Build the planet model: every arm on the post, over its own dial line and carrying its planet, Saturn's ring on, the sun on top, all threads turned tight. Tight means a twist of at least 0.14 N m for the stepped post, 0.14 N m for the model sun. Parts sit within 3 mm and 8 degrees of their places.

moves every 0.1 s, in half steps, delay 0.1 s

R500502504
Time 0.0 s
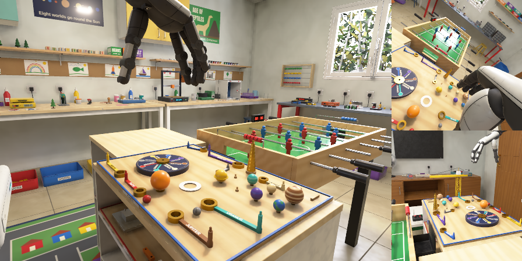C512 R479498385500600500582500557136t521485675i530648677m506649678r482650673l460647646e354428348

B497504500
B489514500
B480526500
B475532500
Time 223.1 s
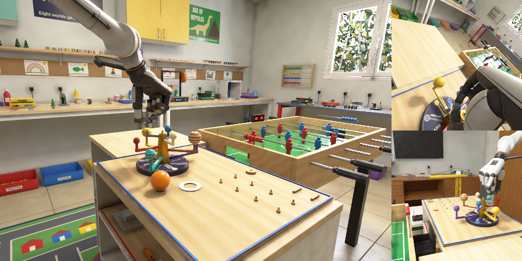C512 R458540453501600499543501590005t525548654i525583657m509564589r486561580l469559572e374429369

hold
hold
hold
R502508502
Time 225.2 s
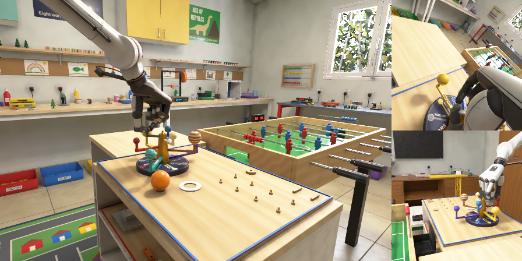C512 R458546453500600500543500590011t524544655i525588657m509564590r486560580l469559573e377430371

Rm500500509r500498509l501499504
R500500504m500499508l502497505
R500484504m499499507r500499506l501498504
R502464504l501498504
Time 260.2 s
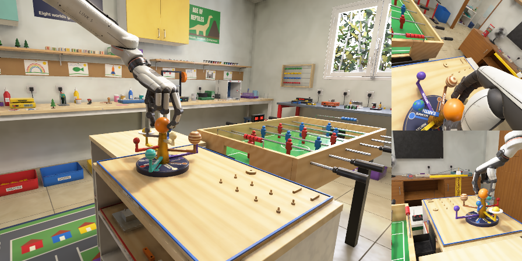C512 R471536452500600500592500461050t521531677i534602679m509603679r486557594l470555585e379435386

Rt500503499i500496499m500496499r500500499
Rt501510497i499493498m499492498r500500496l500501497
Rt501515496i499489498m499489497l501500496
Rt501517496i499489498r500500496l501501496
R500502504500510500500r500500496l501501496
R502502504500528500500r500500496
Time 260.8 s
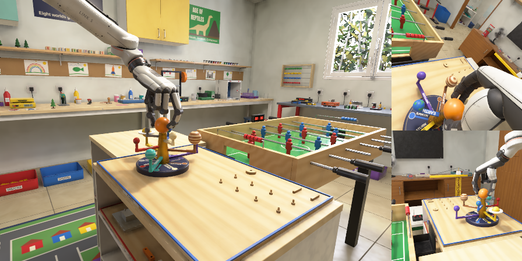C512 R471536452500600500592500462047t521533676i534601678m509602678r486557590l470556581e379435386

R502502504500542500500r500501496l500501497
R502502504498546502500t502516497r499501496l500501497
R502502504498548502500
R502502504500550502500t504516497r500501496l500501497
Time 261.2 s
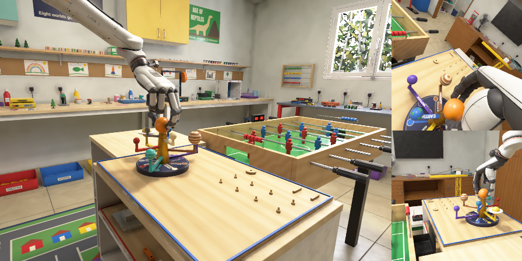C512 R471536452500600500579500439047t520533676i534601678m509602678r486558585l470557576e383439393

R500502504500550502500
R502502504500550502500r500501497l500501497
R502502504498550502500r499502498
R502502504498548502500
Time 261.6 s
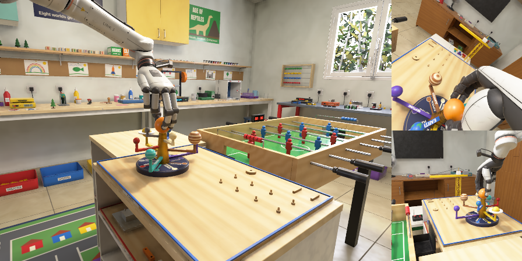C512 R471536452501600500552500414047t519533676i534601678m509602678r486558581l469559573e389446401

R500502504500494500500t508517497r499502499
hold
hold
hold
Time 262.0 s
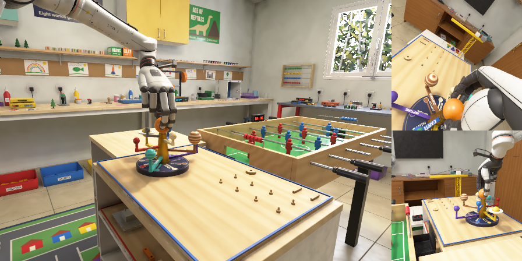C512 R471536452501600500546500411047t523533676i534601678m508601678r485560580l469559572e390447402

R504504504
R504504504500500500500
R504504504500516500500t501516497i498490498
R504504504500534500500
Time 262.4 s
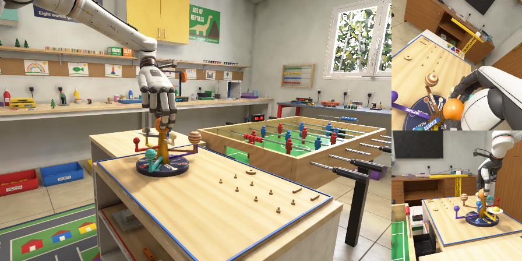C512 R471536452500600500544500410047t523533676i534601678m508601678r485561579l469559572e391447402

R504504504500546500500
R502504504500548502500
R500502504500496500500t508516496
hold
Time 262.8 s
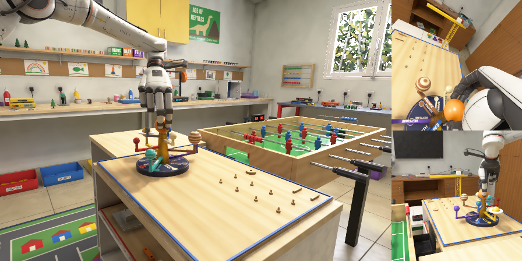C512 R472536452501600500518500402046t516533676i534600678m509602678r485561579l469559572e396455407

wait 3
Rt504514498i498491499m500492498
Rt502506499i499496499m500497499
Rt500499500i500501500m500501500
Rt500499500m500501500
Rt500498500i500502500m500501500
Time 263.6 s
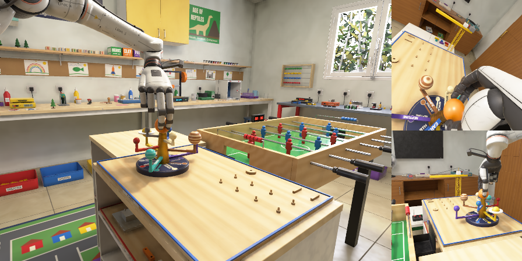C512 R472536452501600501528500404049t521532676i534602678m508603678r485561579l469559572e394452405

Rt500498500i500502500m500502500
Rt500496500i500504500m500504500r500500501l500500501
Rt501490500i500509500m500511500r501496504l500499502
Rt501485501i500514500m500514500r500497509l501497508
Rt501484501i500514500m501513500r500499506l501498505
Rt500490500r500500504l502497505
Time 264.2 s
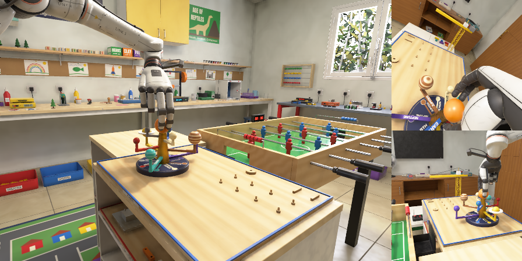C512 R472536452501600501527500404071t521521677i534613678m508615678r486557584l469557575e394452405

Rr500500503l501498504
hold
Rt500499500r500500503
R502502502r500500503l500501502
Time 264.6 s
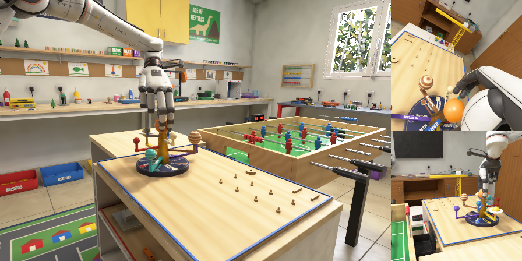C512 R472536452501600501527500404089t521512677i534621678m509622678r486557590l470554582e394452405

R502490502r500500503
R500476502l500501502
R490454495
R477438485
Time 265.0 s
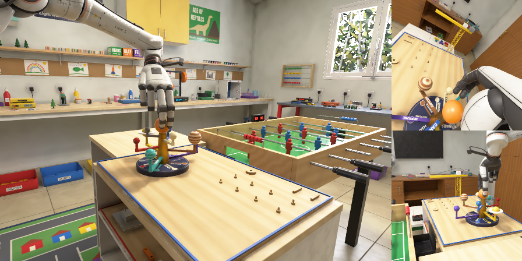C512 R472533452501600501527500404090t521511677i534621678m509622678r486557593l469555584e394451405

R463432474
R452438462498500502500
R452454462
R455468467
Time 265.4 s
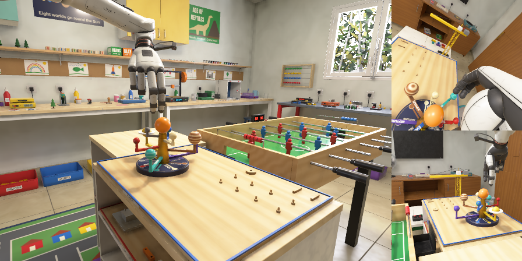C512 R464519446502600501528501404090t521511677i534621678m509622678r486557593l469556585e387442397

R454474465
R448472460498500504500
R452480462
R465494474
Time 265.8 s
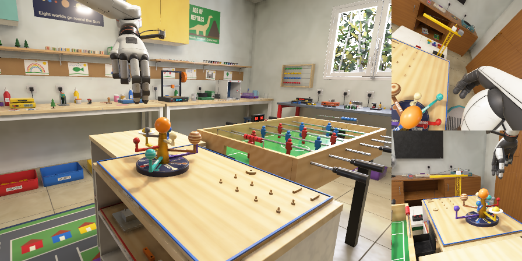C512 R454511437501600501528501404090t521511677i534621678m509622678r486557593l469556585e378435387

R481504490
R494506499
hold
hold
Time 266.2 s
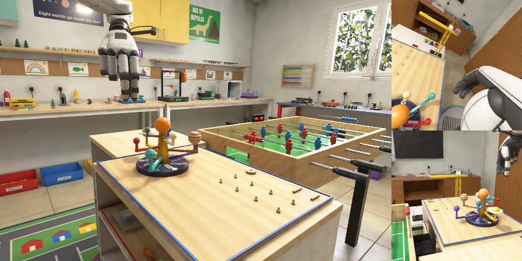C512 R448510433500600501528501404090t521511677i534621678m509622678r486557593l469556585e375432383

hold
hold
hold
hold
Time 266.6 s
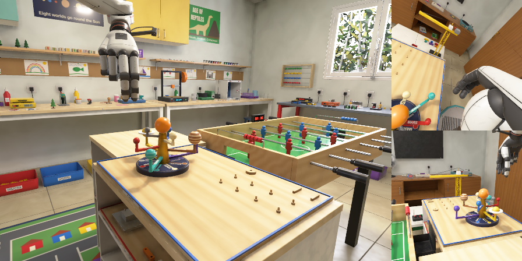C512 R448510433500600500528500404090t521511677i534621678m509622678r486557593l469556585e375432383

hold
hold
hold
hold
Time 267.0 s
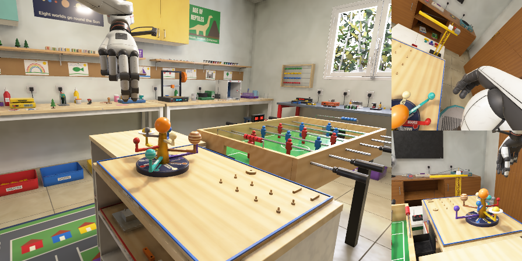C512 R448510433500600500528500404090t521511677i534621678m509622678r486557593l469556585e375432383

done
